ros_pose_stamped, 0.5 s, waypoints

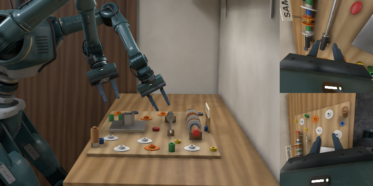R 400 -130 165, 38 -43 -82, -93 -21 -31, 37. L 582 90 92, 46 9 -88, -88 -4 -47, 43. Base. Camera 608 -1625 453, -7 98 -18, 100 7 0
right_pose: {position: {x: 0.3996, y: -0.1296, z: 0.1652}, orientation: {x: 0.718, y: -0.628, z: 0.297, w: 0.041}}
right_gripper: {position: 0.0366}
left_pose: {position: {x: 0.5825, y: 0.0901, z: 0.0922}, orientation: {x: -0.705, y: 0.666, z: -0.142, w: 0.198}}
left_gripper: {position: 0.0425}
base: {forward: 0.0000, left: 0.0000, turn_left: 0.000}

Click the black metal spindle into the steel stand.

right_pose: {position: {x: 0.3996, y: -0.1295, z: 0.1652}, orientation: {x: 0.719, y: -0.627, z: 0.297, w: 0.041}}
left_pose: {position: {x: 0.5851, y: 0.0901, z: 0.0881}, orientation: {x: -0.686, y: 0.679, z: -0.133, w: 0.225}}
base: {forward: 0.0001, left: 0.0006, turn_left: 0.000}
